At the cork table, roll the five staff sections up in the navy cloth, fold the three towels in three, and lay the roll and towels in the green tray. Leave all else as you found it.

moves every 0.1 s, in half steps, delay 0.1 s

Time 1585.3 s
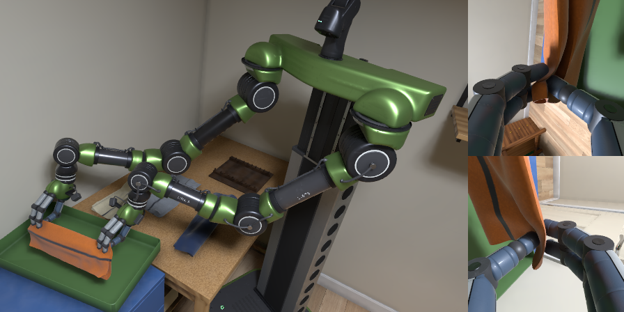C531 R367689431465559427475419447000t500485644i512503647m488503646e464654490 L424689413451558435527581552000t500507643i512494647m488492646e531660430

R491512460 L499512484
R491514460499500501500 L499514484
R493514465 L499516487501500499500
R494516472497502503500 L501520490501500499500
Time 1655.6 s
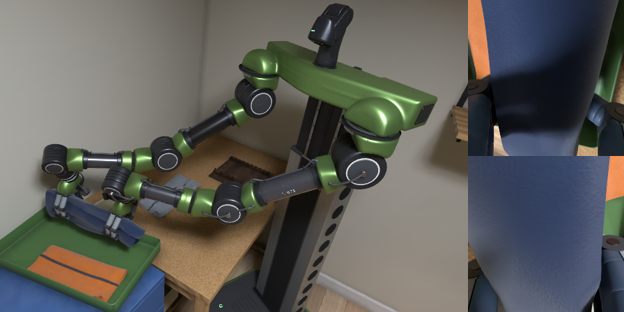C531 R374706462489596475461472412004t500489643i512511646m488511645e456650488 L423706444479596480539527588018t500517643i512482646m488482646e514651430

R500504489 L500506492499498499500
R499508484 L499510490497498497500
R496512482500498500500 L497514489
R494512483 L497512489497496497500
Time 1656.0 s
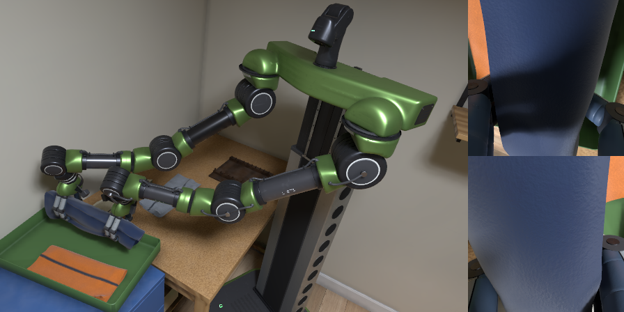C531 R374708461489596475462473412004t500489643i512511646m488511645e455648488 L422707443481596479538527588018t500517643i512482646m488482646e513649430

R497508486 L499510490
R499504490500498503500 L501506493
hold
hold
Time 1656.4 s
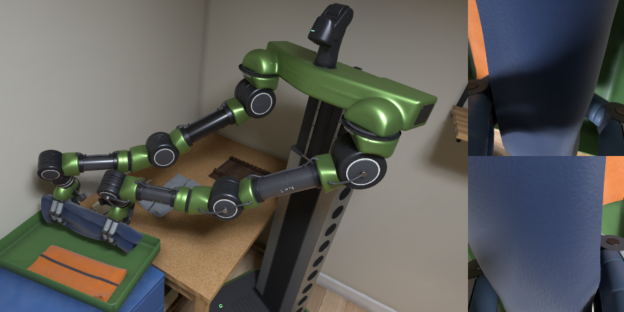C531 R372710458490596475462473411004t500489643i512511646m488511645e453645486 L421710441483596477537528589018t500517643i512482646m488482646e511646430

R506496500500500500500 L504496499500500500500
hold
hold
hold
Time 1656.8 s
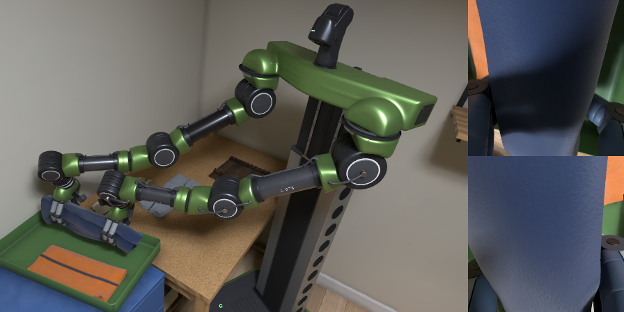C531 R372710458489596474463472411004t500489643i512511646m488511645e453645486 L421710441483596477537528588018t500517643i512482646m488482646e511646430

hold
R504504501e494500497 L504506501e494500500
R504520501e494516497 L504522501e494516500
R504538501e494532497 L504540501e494532500
R504550499e494540497 L504552499e494540500
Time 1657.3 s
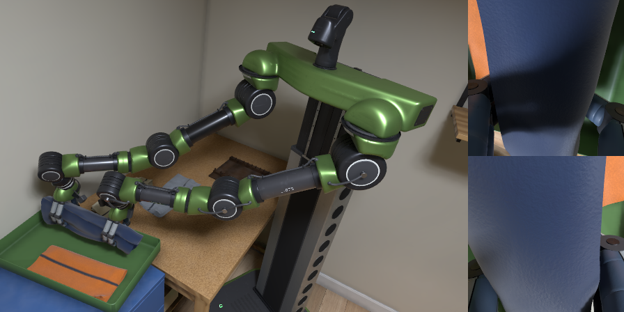C531 R372712458489596474463472411004t500489643i512511646m488511645e453646486 L421712441483596477537528588018t500517643i512482646m488482646e510647430

R504552499e494542497 L504552499e494542500
R506544500e496542499 L504544499e496544499
R506526500e496530499 L506526500e496532499
Re496512499 Le496514499
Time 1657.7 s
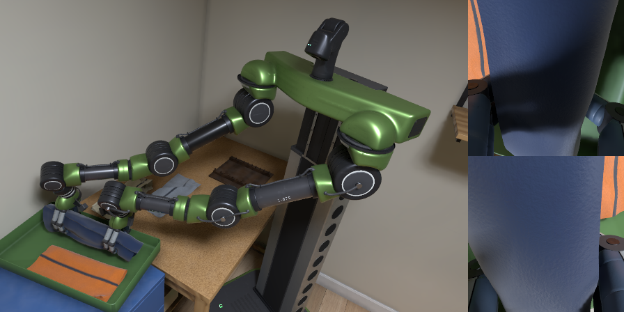C531 R372721458489596474463472411004t500489643i512511646m488511645e453654486 L421721441483596477537528588018t500517643i512482646m488482646e510655430

R504498501
hold
hold
hold
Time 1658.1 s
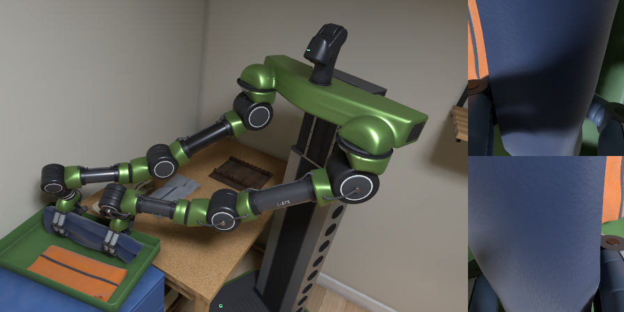C531 R372723458489596474463472411004t500489643i512511646m488511645e453657486 L421722441483596477537528588018t500517643i512482646m488482646e511658430

hold
R506500500e496498499 L504502499e493496499
R506510500e496506499 L504510499e493506499
R506516500e496514499 L504518499e494512500
R504514501e494510497 L503514500e494510500
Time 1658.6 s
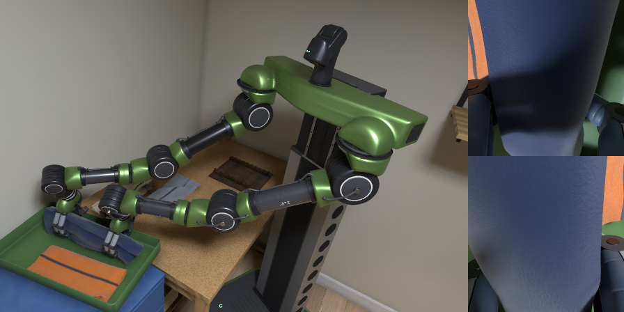C531 R372724458489596474463472411004t500489643i512511646m488511645e453658486 L421724441483596477537528588018t500517643i512482646m488482646e510658430

hold
hold
hold
R506496500
hold
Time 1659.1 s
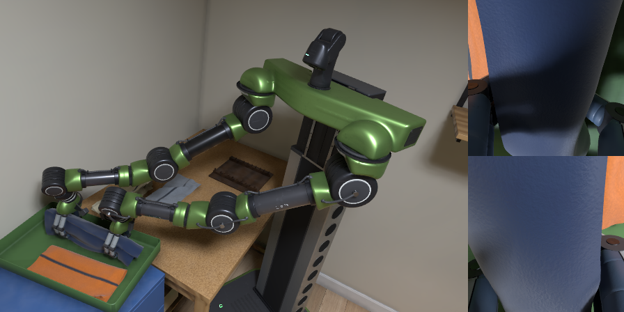C531 R372726458489596474463472411004t500489643i512511646m488511645e453660486 L421725441483596477537528588018t500517643i512482646m488482646e510661430

hold
Rt500508497i500493497m500494497 L504498499t500490497i500509497m500509497
Rt500495501i500506500m500507500 Lt500502501i500497500m500498500
Rt500474503i500525502m500526502 L504496499t500521502i500480501m500480501
Rt500467503i500534501m500534501 Lt500530501i500472500m500472500
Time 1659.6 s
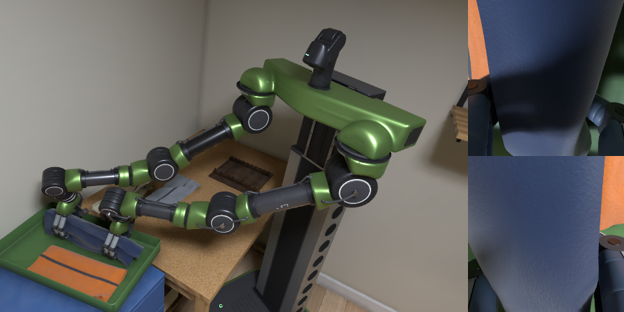C531 R372726458489596474463472411020t500481645i512518646m488519646e453660486 L421726441483596477537528588031t500524645i512476647m488476647e510661430

Rt500466500i500530500m500532500 Lt500529500i500472499m500474500
Rt500474498m500519499 Lt500522499i500483499m500485500
Rt500479497m500507499 Lt500516499i500494500m500494500
R504502501t500485498m500501500 Lt500512498m500499500
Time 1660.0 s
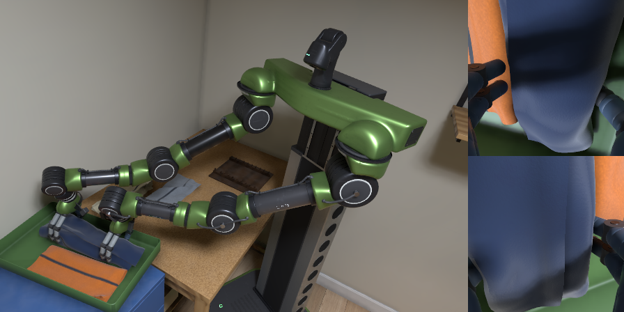C531 R372725457489596475463472411079t500451645i512547647m488549647e453660486 L421725441483596477537528589080t500549645i512451646m488452647e510660430

Ri500501500m500499500 Li500501500
Lt500507499i500501500
R504502501t500496500 L506502500t500504500
Rt500502501i500498500m500498500 Lt500503500
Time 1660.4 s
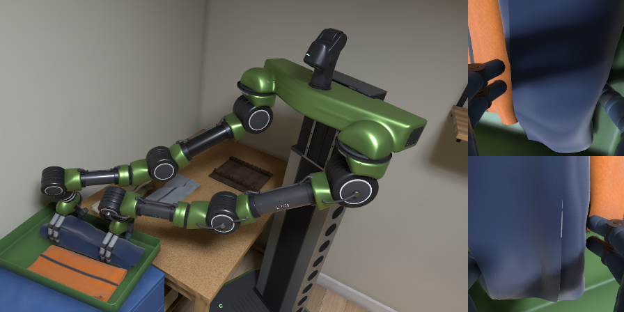C531 R372725457489596475463473411087t500444644i512548646m488548646e453659485 L421725441483596477537528589085t500554644i512451647m488452647e510660429

Rt500509502i500495500m500495500 Lt500502501
R504500501t500514501i500492500m500492500 L506500500t500500501
Rt500515501i500492500m500492500 Lt500500501
R503498497 L504500499t500499501
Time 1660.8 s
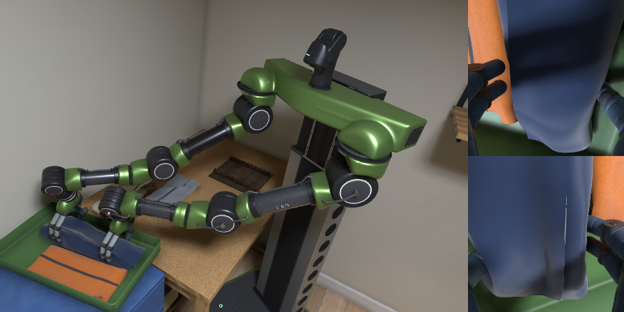C531 R372725458489596475463473411070t500455645i512541646m488542646e453659486 L421724441483596477537528589085t500553645i512452647m488452647e510661430

Rt500506500i500495500m500495500 Lt500499500
R504494499t500504500m500496500 L504498499t500498500
Ri500497500 Lt500497500
R503494500m500497500 Lt500496500
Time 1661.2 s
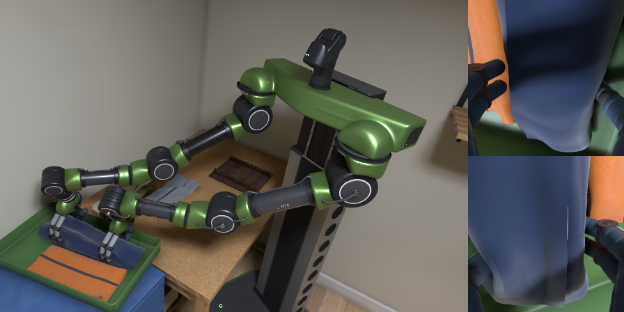C531 R372725457489596475463472411061t500460645i512538647m488539646e453659485 L421724441483596477537528589084t500553645i512452647m488452647e510661430

Ri500498500 L504496499
R503494500t500501500 Lt500497500
R504494499 L504494499
Lt500498500
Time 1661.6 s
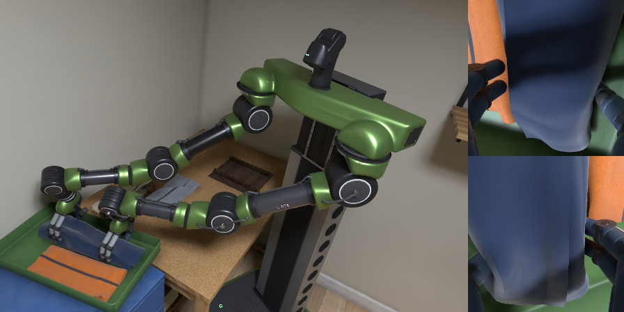C531 R372724457489596475463472411059t500460645i512536647m488537647e453659485 L421724441483596477537528589081t500549645i512452647m488452647e510661430

R504494499
L503496497
hold
R503494500 L503494497
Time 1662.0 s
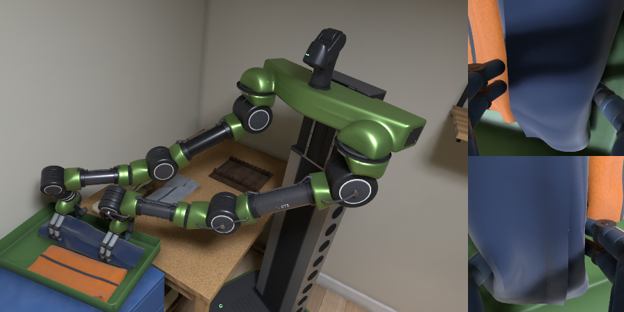C531 R372724457489596475463472411059t500460645i512536647m488537647e453659485 L421724440483596477537528589080t500548645i512452647m488452647e510661429

hold
hold
R506496500
Lt500500501
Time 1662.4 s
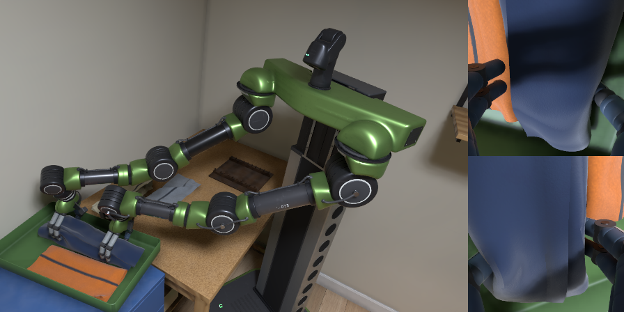C531 R372723457489596474463472411059t500461645i512536647m488537647e453659485 L421723440483596477537528589080t500548645i512452647m488452647e510661429

Lt500501500
hold
hold
hold
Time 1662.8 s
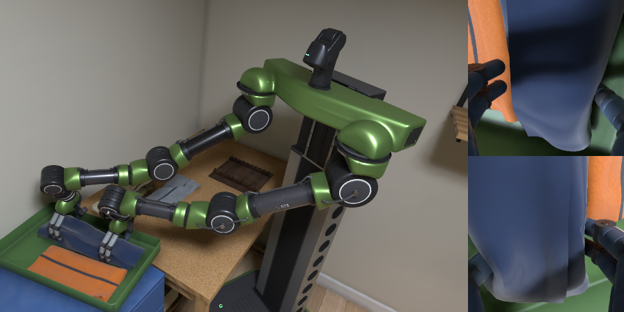C531 R372723457489596474463472411059t500461645i512536647m488537647e453659485 L421723440483596477537528589081t500549646i512452647m488452647e510661429

hold
Rt500498500i500502500m500502500 L504496499t500509500i500492500m500491500
R504492501t500489501i500512501m500512501 L504494499t500516500i500484500m500484500
R504490501t500478501i500524501m500523501 L506490500i500486500
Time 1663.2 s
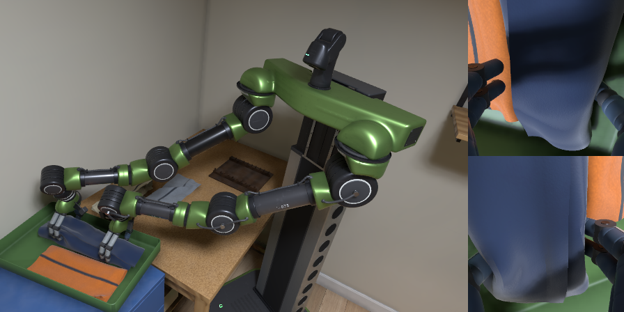C531 R372723457489596474463472411065t500457646i512539647m488540647e453659485 L421723440483596477537528589096t500557646i512444647m488444647e510661429

R504488501t500478500i500525500m500524500 L506490500
R506490500t500485499 L506490500
R504488499 L503490500
R504488499 L503488500
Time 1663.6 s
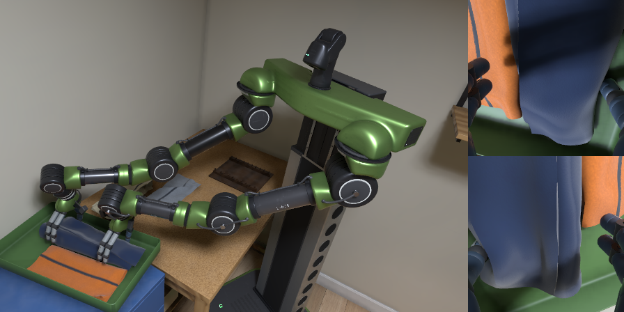C531 R372722457489596474463472411109t500436646i512563647m488562647e453659485 L421722440483596477537528589112t500565646i512437647m488436647e511661429

R503488500 L503488500
R504488501 L504488499
R504486501 L504488499
R504486501 L504486499
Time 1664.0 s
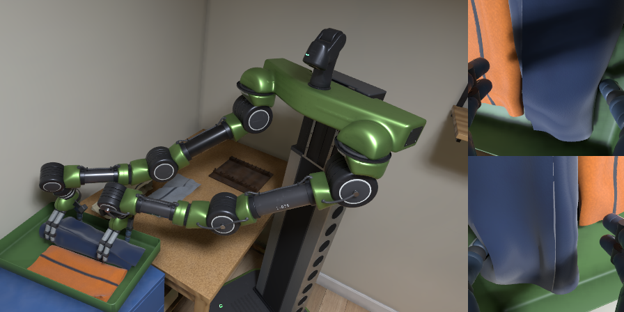C531 R372720457489596474463472411111t500435646i512564647m488564647e453659485 L421720440483596477537528589112t500565645i512436647m488436647e511661429

R503486500 L503486500
R503486500 L503486500
R503484500 L503486500
R506486500 L506486500
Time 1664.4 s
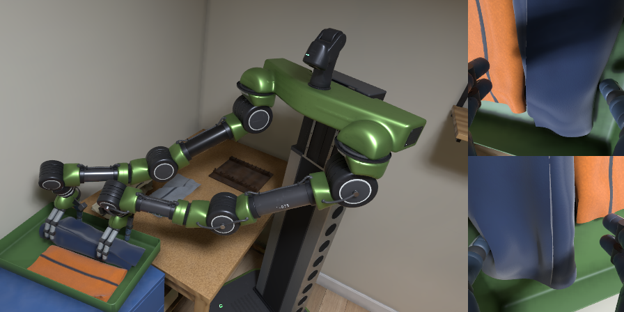C531 R372718457489596475463472411111t500435646i512564647m488564647e453659485 L421718440483596477537528589112t500565646i512436647m488436647e510661429

R506488500 L506488500
hold
hold
R503496500
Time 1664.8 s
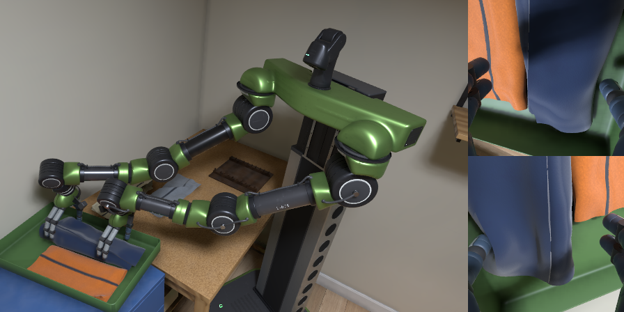C531 R372717457489596474463472411111t500435646i512564647m488564647e453660485 L421717440483596477537528589112t500565646i512436647m488436647e511661429

hold
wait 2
R504494501 L503494500
R504484501e496480499 L503484500e494476500
R504468501e496464499 L503468500e494460500
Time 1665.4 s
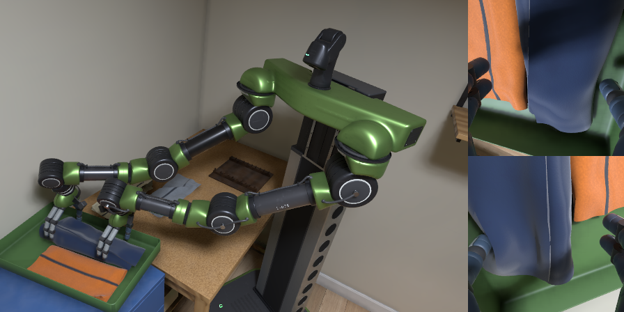C531 R372717457489596474463472411111t500435646i512564647m488564647e453659485 L421717440483596477537528589112t500565646i512436647m488436647e511661429

R504450499e496446499 L504450499e494446500
R504436499e496440499 L504438499e496440499
R506432500e496438499 L504432499e496438499
R503434500e496438499 L504434499e494436500
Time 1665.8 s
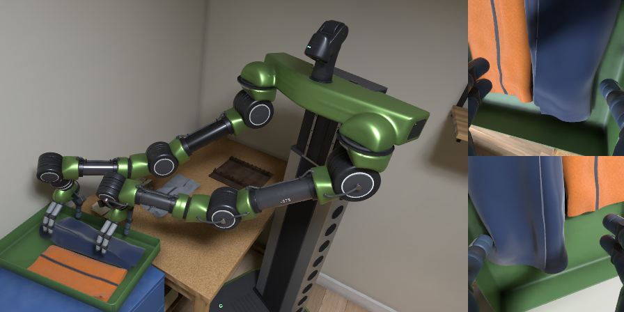C531 R372710457489596474463472411111t500435646i512564647m488564647e453653485 L421710440483596477537528589112t500565646i512436647m488436647e510655429

R503440500e496438499 L503440500e494438500
R503446500e496440499 L503446500e494440500
R504448501e496442499 L503450500e496442499
R506448500e496442499 L504450499e496442499
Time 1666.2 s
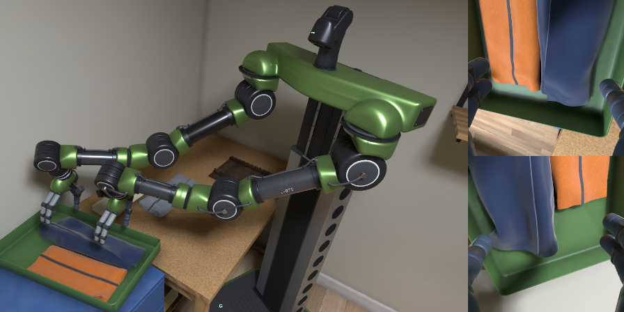C531 R372698457489596474463472411111t500435646i512564647m488564647e453642485 L421698440483596477537528589112t500565646i512436647m488436647e510643429

R506444500e496440499 L506446500e496440499
R506446500e496438499 L506446500e496438499
R504452499e496436499 L506452500e496438499
R503468500e496448499 L504468499e496450499
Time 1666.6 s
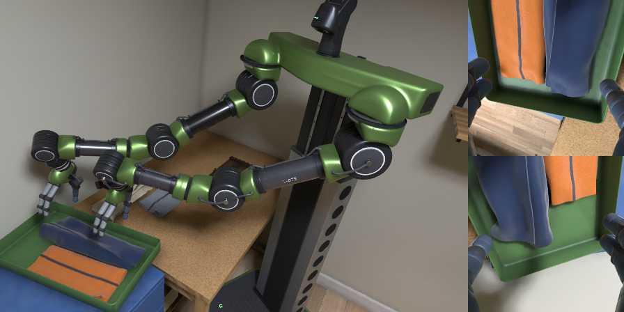C531 R372691457489596474463472411111t500435646i512564647m488564647e453635485 L421690440483596477537528589112t500565646i512436647m488436647e510636429

hold
hold
hold
hold
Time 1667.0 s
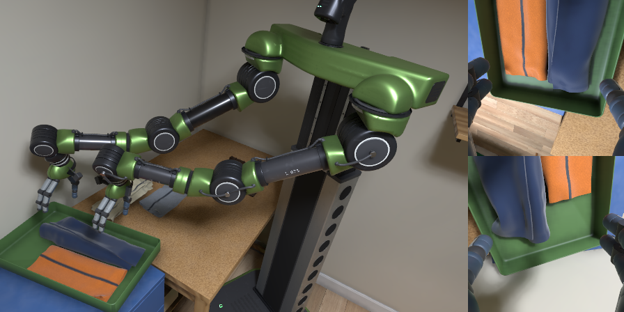C531 R372687457489596474463472411111t500435646i512564647m488564647e453629485 L421687440483596477537528589112t500565645i512436647m488436647e510631429

hold
hold
R506496500
R506488500e496484499 L504490501e494482500
R506474500e496468499 L503474500e494468500
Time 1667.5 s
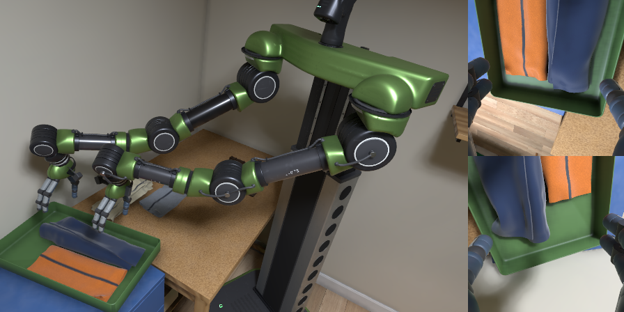C531 R372687457489596474463472411111t500435646i512564647m488564647e453630485 L421687440483596477537528589112t500565646i512436647m488436647e511631429

R506454500e496452499 L503456500e494450500
R504438501e496440499 L506440500e496440499
R504428501e496434499 L506430500e496436499
R504432501e494434497 L506434500e494436500
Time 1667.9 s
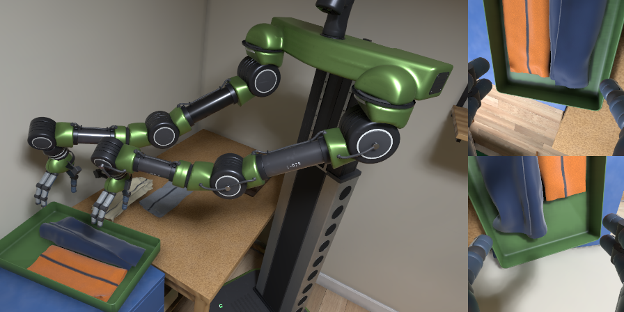C531 R372678457489596474463472411111t500435646i512564647m488564647e453622485 L421678440483596477537528589112t500565645i512436647m488436647e511623429

R504440499e494436497 L504440499e494436500
R504446499e494436497 L504446499e494438500
R504454499e496438499 L504452499e496438499
R504466501e496448499 L504466499e496448499
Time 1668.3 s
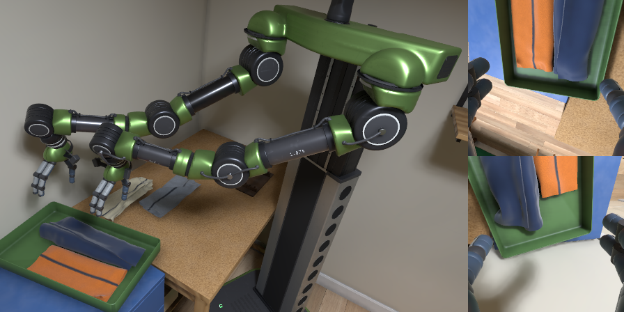C531 R372669457489596475463472411111t500435646i512564647m488564647e453615485 L421669440483596477537528589112t500565646i512436647m488436647e510616429

Re496468499 Le496468499
hold
hold
R504496499
hold
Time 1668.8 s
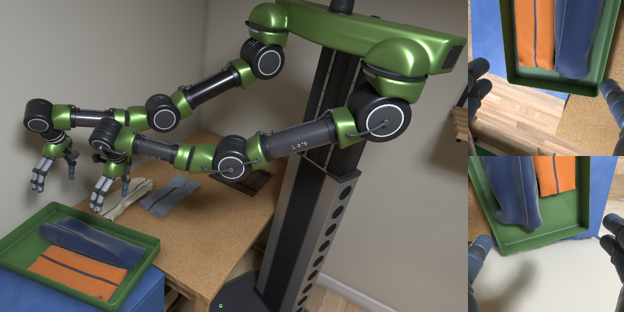C531 R372667457489596474463472411111t500435646i512564647m488564647e453609485 L421667440483596477537528589112t500565645i512436647m488436647e511611429

hold
R514500497496498513500t500504500i500496500m500496500 L511500494t500495500i500504500m500504500
R525504494490496524500t500511500i500489500m500489500 L520502486499504501500t500488500i500511500m500511500
R545512488486496531500t500511500 L537508472494506503500t500488500i500511500m500511500
